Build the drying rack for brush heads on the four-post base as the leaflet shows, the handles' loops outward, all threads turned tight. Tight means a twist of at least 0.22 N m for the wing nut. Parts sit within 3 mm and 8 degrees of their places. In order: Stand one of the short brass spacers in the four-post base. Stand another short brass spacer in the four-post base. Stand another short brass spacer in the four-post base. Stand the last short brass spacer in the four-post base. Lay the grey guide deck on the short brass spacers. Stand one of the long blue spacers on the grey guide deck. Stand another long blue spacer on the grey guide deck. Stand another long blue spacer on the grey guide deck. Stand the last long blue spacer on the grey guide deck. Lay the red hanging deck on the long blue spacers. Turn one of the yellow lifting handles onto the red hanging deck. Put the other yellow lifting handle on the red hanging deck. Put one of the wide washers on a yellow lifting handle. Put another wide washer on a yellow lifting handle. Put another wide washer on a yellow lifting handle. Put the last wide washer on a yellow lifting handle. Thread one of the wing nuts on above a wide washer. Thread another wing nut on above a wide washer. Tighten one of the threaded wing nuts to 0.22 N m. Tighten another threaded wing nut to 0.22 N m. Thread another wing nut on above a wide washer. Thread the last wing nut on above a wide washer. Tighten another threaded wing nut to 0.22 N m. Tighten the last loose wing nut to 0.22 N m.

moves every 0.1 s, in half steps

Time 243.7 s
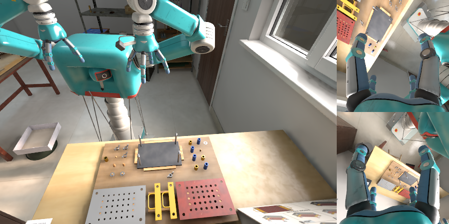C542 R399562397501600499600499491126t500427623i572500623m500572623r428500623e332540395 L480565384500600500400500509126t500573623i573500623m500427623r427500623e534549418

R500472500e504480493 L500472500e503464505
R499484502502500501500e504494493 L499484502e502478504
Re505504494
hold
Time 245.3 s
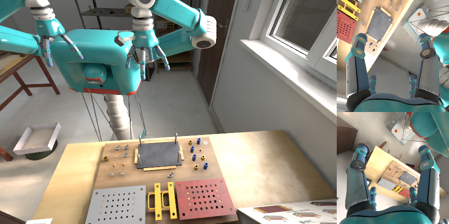C542 R399560397500600500600500491126t500427623i572500623m500572623r428500623e334538394 L480563384500600499400500509126t500573623i573500623m500427623r427500623e534544418

hold
hold
hold
hold
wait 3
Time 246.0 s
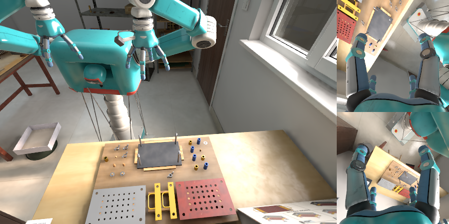C542 R399560397500600500600500491126t500427623i572500623m500572623r428500623e334538394 L480563384500600500400500509126t500573623i573500623m500427623r427500623e534544418

B500500504
B500500510
B500500518
B500501525
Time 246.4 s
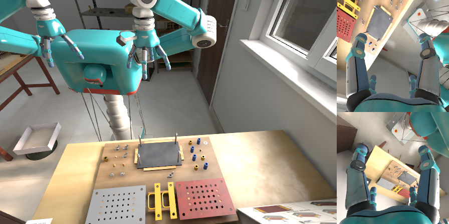C542 R400560397500600500600500493126t500427623i572500623m500572623r428500623e335538392 L482563385500600500400500507126t500573623i573500623m500427623r427500623e535544422

B500501530
B501502536
L502498500 B501503541
R502498498500498500500 L502498500 B501504546
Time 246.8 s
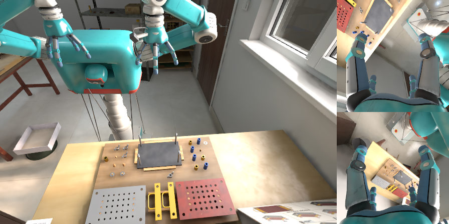C542 R407560397500600500600500503126t500427623i572500623m500572623r428500623e342538385 L489563394500600500400500497126t500573623i573500623m500427623r427500623e538544435

B500506551
L500498502500498500500 B500508555
B501509560
B501511564
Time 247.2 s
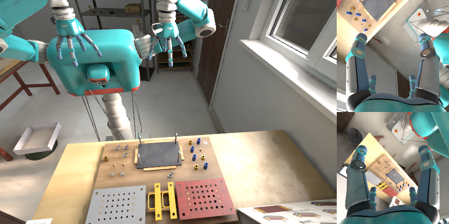C542 R417560398500600500598500521126t500427623i572500623m500572623r428500623e356538376 L499563409501600500402500479126t500573623i573500623m500427623r427500623e540544458

B501513565
R499498502 B501515570
L501496503 B501517572
B502520575
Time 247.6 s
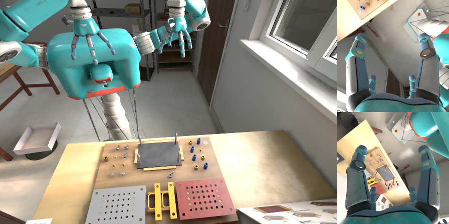C542 R430560402500600500591500541126t500427623i572500623m500572623r428500623e374538367 L508563430501600500409500459126t500573623i573500623m500427623r427500623e538544487

B503522579
B504524578
B505527578
L500498500 B506529577
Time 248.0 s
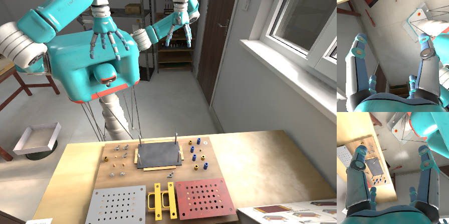C542 R444560410500600500577500564126t500427623i572500623m500572623r428500623e400538362 L512562458501600500423501436126t500573623i573500623m500427623r427500623e526544520

B506532569
R501498499 B506534564
B506537566
B505539562
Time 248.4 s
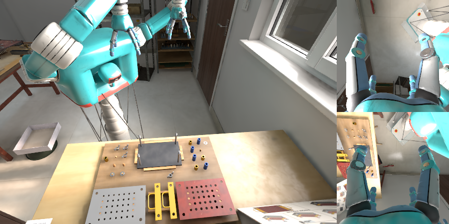C542 R457560420500600500558500581126t500427623i572500623m500572623r428500623e427538362 L510562484501600500442500419126t500573623i573500623m500427623r427500623e508544547

B504541561
B505544557
B504546554
B503548553
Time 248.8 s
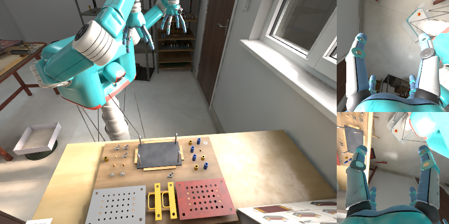C542 R467560431500600500538500593126t500427623i572500623m500572623r428500623e451538368 L504563505501600500462500407126t500573623i573500623m500427623r427500623e486544567

B502550550
R498496501 B502553543
L502498499 B502555539
B502557536
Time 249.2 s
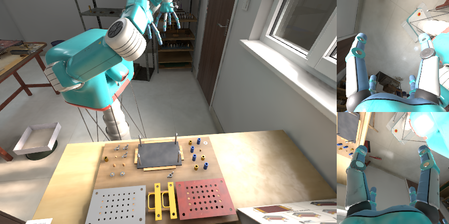C542 R473559442500600500519500598126t500427623i572500623m500572623r428500623e470538377 L495563522501600500481500402126t500573623i573500623m500427623r427500623e465544579

B501559531
B500561526
B499562520
B498564514
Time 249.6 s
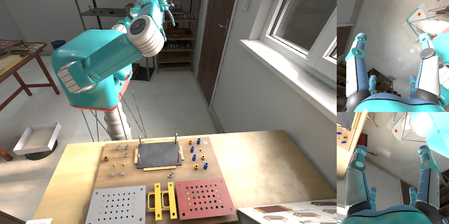C542 R477559451500600500504500600126t500427623i572500623m500572623r428500623e483538386 L487563533500600500496500400126t500573623i573500623m500427623r427500623e450544585

B498565507
L500498498 B498566505
B497567498
B496568490
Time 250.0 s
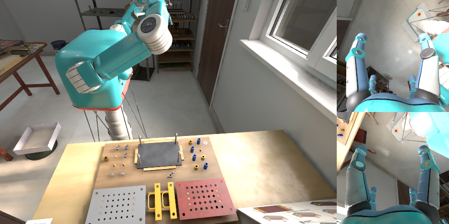C542 R479560454500600500499500600126t500427623i572500623m500572623r428500623e488538389 L484563537501600500501500400126t500573623i573500623m500427623r427500623e444544586

R498498496502502500500 L498496496500502502500 B496568493
B501567507
L496498506 B514567499
L508502502500500500500 B528567483
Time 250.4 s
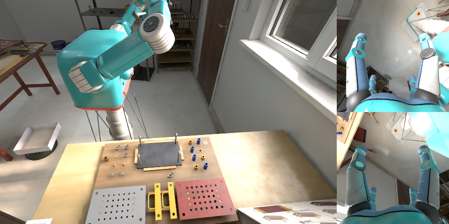C542 R481559456501600501497499600126t500427623i572500623m500572623r428500623e494538391 L485562539500600500503500400126t500573623i573500623m500427623r427500623e445544587

B539566479
B548565479
B554564479
B556563478
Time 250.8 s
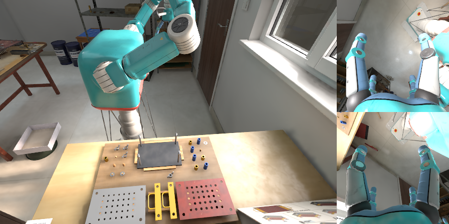C542 R505560457500600501497499600126t500427623i572500623m500572623r428500623e516538392 L508563540500600500503500400126t500573623i573500623m500427623r427500623e467544588

B554562478
B550561478
L494496500 B543560477
B532560477
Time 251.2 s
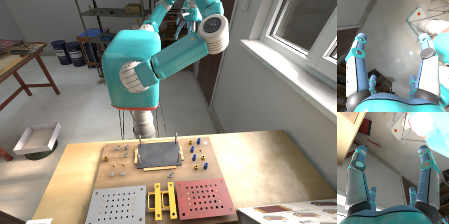C542 R529560458500600501497499600126t500427623i572500623m500572623r428500623e540538393 L532563541500600500503500400126t500573623i573500623m500427623r427500623e490544589

B518560477
B506560476
hold
hold
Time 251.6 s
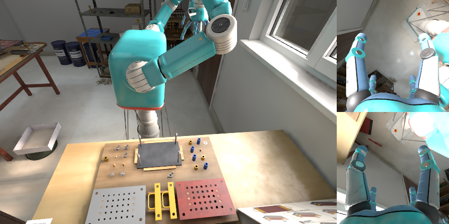C542 R533559456500600501501499600126t500427623i572500623m500572623r428500623e543538391 L540562539500600500499500400126t500573623i573500623m500427623r427500623e501544589

hold
hold
hold
L494496500
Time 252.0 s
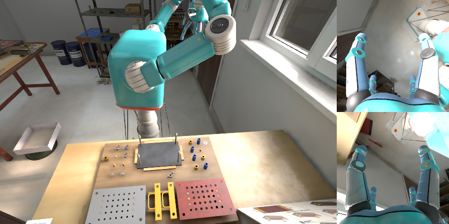C542 R534560457500600501499499600126t500427623i572500623m500572623r428500623e544538391 L539563539500600500501500400126t500573623i573500623m500427623r427500623e499544589

hold
hold
hold
B500500504
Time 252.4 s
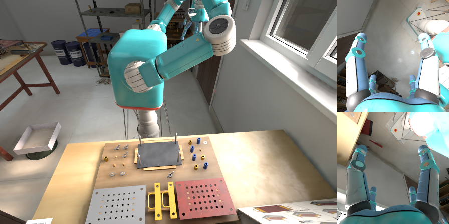C542 R534560454500600501502499600126t500427623i572500623m500572623r428500623e542538389 L542563537500600500498500400126t500573623i573500623m500427623r427500623e503544588

B501499505
B497499500
B495500491
B496500478
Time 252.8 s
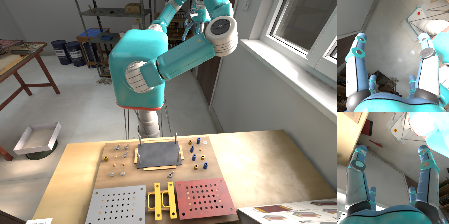C542 R535560454500600501503499600126t500427623i572500623m500572623r428500623e542538389 L543563536500600500497500400126t500573623i573500623m500427623r427500623e505544587

B497500466
L506500498 B499499456
B500499450
R500498498 L500498498 B500497447
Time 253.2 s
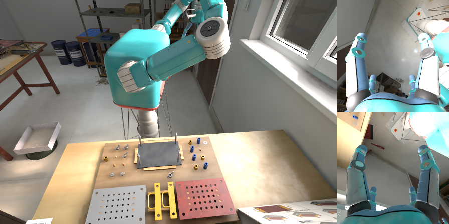C542 R534560447500600501515499599126t500427623i572500623m500572623r428500623e534538381 L552563527500600500486500401126t500573623i573500623m500427623r427500623e520544583

B500495444
B500494438
L502498500 B500492433
B501490430
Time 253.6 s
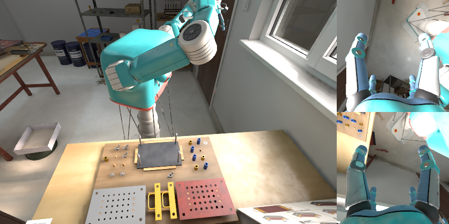C542 R532560435500600501532499595126t500427623i572500623m500572623r428500623e520538371 L564563512500600500468500405126t500573623i573500623m500427623r427500623e542544572

B501488427
B501486425
R498498501 B501484422
L499498498 B502481420
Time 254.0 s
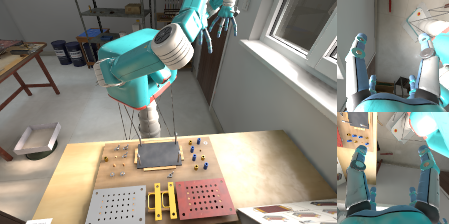C542 R527560422501600501553499585126t500427623i572500623m500572623r428500623e501538362 L575562489500600500448500415126t500573623i573500623m500427623r427500623e568544553

B502479418
B503477419
B503475424
B502472431
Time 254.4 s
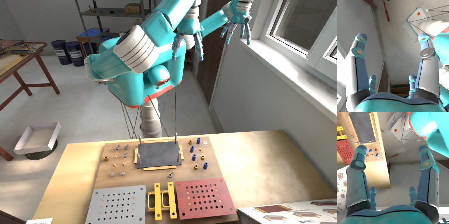C542 R518560407501600501573499568126t500427623i572500623m500572623r428500623e477538356 L583563458500600500427500432126t500573623i573500623m500427623r427500623e593544522

B501469433
B501467430
B501464432
R499498497 B501462436
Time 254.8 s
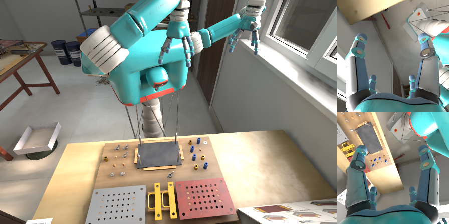C542 R507560396501600501587499549126t500427623i572500623m500572623r428500623e455538356 L583563431500600500413500451126t500573623i573500623m500427623r427500623e607544490

B500460443
B500457453
R499498502 B499455455
B499452459
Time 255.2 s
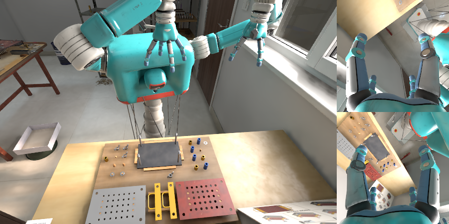C542 R497560388501600500595499530126t500427623i572500623m500572623r428500623e438538360 L578563407500600500405500470126t500573623i573500623m500427623r427500623e614544460

L499498502 B499451464
B498449471
B498447481
B497446480
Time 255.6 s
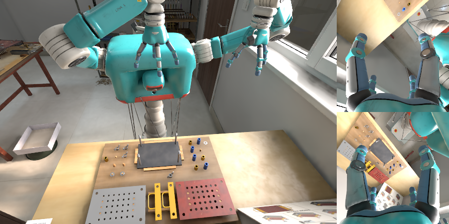C542 R490560383501600500599499516126t500427623i572500623m500572623r428500623e427538364 L572563391500600500401500483126t500573623i573500623m500427623r427500623e615544439

B497444488
L500498500 B496443494
B495443493
B496443492
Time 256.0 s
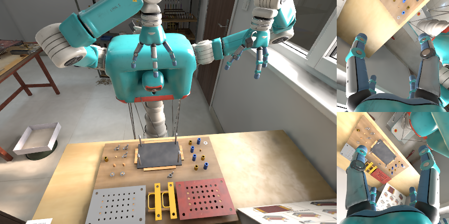C542 R488560383501600500599499514126t500427623i572500623m500572623r428500623e425538364 L571563389500600500401500486126t500573623i573500623m500427623r427500623e615544435

B504443490
B519443497
B531445516
B531446521
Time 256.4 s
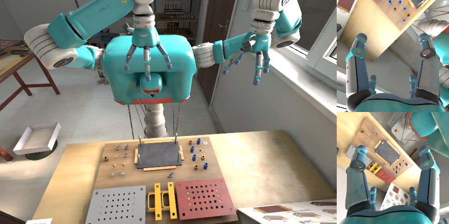C542 R484560373501600500600499509126t500427623i572500623m500572623r428500623e421538359 L567563374501600500400501491126t500573623i573500623m500427623r427500623e614544419

B521446522
R497494514 L497492514
hold
hold
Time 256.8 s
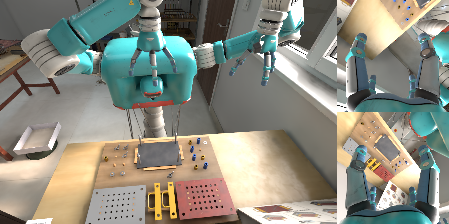C542 R490560371501600500599499517126t500427623i572500623m500572623r428500623e428538350 L573562379500600500401500483126t500573623i573500623m500427623r427500623e615544425

hold
L490500486
hold
hold
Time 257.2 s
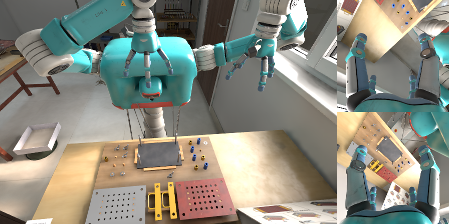C542 R486560368501600501599499510126t500427623i572500623m500572623r428500623e422538352 L569563371500600501401500489126t500573623i573500623m500427623r427500623e614544416

hold
hold
hold
R485520494t500507500i493500500m500493500r507500500e468498495 L488522500500494500500t500492500i492500500m500508500r508500500 B500500500
